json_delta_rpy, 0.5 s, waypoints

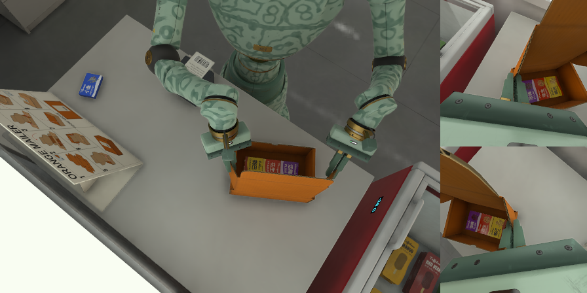R 559 -36 180, 40 22 -89, 50 -87 1, 3. L 523 235 157, 70 -22 -68, -30 -96 0, 4. Base. Camera 771 -34 970, -31 -5 -95, -18 98 1

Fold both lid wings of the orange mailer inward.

{"right": {"position": {"x": -22.0, "y": 20.9, "z": -9.0}, "rotation": {"roll": 6.4, "pitch": -7.0, "yaw": -30.8}, "grip": 0.05}, "left": {"position": {"x": -13.5, "y": -24.9, "z": -9.3}, "rotation": {"roll": -4.9, "pitch": -8.4, "yaw": 31.7}, "grip": 0.06}}
